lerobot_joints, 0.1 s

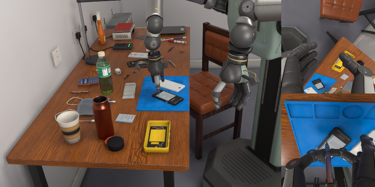R joints 114 33 -127 109 -61 15 -80, 491 -181 65, -6 3 -100, -45 -89 0, 5, tips 0 -13 129, 23 81 144, 0 10 131, -23 81 144. L joints 139 55 -126 125 -76 15 -26, 472 291 216, 18 0 -98, 98 -2 18, 52, tips 0 36 145, 23 -34 146, 0 -34 146, -23 -34 146. Torso joints 629. Base. Camera 1056 971 770, -33 -80 -49, -90 42 -8
{"right_j1.pos": 113.6, "right_j2.pos": 32.7, "right_j3.pos": -126.6, "right_j4.pos": 108.8, "right_j5.pos": -61.4, "right_j6.pos": 15.0, "right_j7.pos": -80.4, "right_grip.pos": 4, "right_thumb_x.pos": 0.0, "right_thumb_y.pos": -13.0, "right_thumb_z.pos": 129.0, "right_index_x.pos": 23.0, "right_index_y.pos": 80.6, "right_index_z.pos": 144.5, "right_middle_x.pos": 0.0, "right_middle_y.pos": 9.7, "right_middle_z.pos": 130.7, "right_ring_x.pos": -23.0, "right_ring_y.pos": 81.0, "right_ring_z.pos": 144.3, "left_j1.pos": 139.2, "left_j2.pos": 55.2, "left_j3.pos": -126.2, "left_j4.pos": 125.3, "left_j5.pos": -75.6, "left_j6.pos": 15.0, "left_j7.pos": -25.7, "left_grip.pos": 42, "left_thumb_x.pos": 0.0, "left_thumb_y.pos": 35.9, "left_thumb_z.pos": 145.2, "left_index_x.pos": 23.0, "left_index_y.pos": -34.2, "left_index_z.pos": 146.4, "left_middle_x.pos": 0.0, "left_middle_y.pos": -34.3, "left_middle_z.pos": 146.5, "left_ring_x.pos": -23.0, "left_ring_y.pos": -34.5, "left_ring_z.pos": 146.2, "t1.pos": 629.0, "forward.pos": 0.0, "left.pos": 0.0, "turn_left.pos": 0.0}

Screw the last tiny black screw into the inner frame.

{"right_j1.pos": 113.5, "right_j2.pos": 30.9, "right_j3.pos": -126.8, "right_j4.pos": 107.7, "right_j5.pos": -62.7, "right_j6.pos": 15.4, "right_j7.pos": -110.1, "right_grip.pos": 0, "right_thumb_x.pos": 0.0, "right_thumb_y.pos": 8.2, "right_thumb_z.pos": 112.3, "right_index_x.pos": 23.0, "right_index_y.pos": 81.5, "right_index_z.pos": 143.9, "right_middle_x.pos": 0.0, "right_middle_y.pos": -23.1, "right_middle_z.pos": 98.3, "right_ring_x.pos": -23.0, "right_ring_y.pos": 81.5, "right_ring_z.pos": 143.9, "left_j1.pos": 139.2, "left_j2.pos": 55.3, "left_j3.pos": -126.2, "left_j4.pos": 125.4, "left_j5.pos": -75.5, "left_j6.pos": 14.9, "left_j7.pos": -25.7, "left_grip.pos": 41, "left_thumb_x.pos": 0.0, "left_thumb_y.pos": 36.0, "left_thumb_z.pos": 145.1, "left_index_x.pos": 23.0, "left_index_y.pos": -34.3, "left_index_z.pos": 146.3, "left_middle_x.pos": 0.0, "left_middle_y.pos": -34.0, "left_middle_z.pos": 146.6, "left_ring_x.pos": -23.0, "left_ring_y.pos": -34.3, "left_ring_z.pos": 146.7, "t1.pos": 629.6, "forward.pos": 0.1, "left.pos": 0.0, "turn_left.pos": 0.0}
